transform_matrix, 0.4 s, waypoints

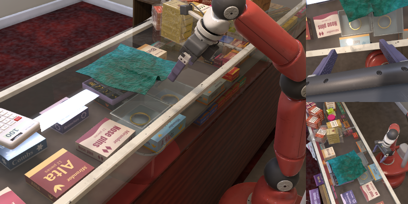R 355 241 1036, 44 4 -90, 8 -100 0, 100. Camera -65 990 1510, 46 -68 -57, -81 -59 4
matrix: 0.896 0.084 0.435 0.355 0.075 -0.996 0.038 0.241 0.437 -0.002 -0.899 1.036; gripper: 0.100

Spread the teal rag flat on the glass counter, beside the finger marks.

matrix: 0.884 0.137 0.448 0.386 0.120 -0.991 0.066 0.243 0.452 -0.005 -0.892 1.019; gripper: 0.062
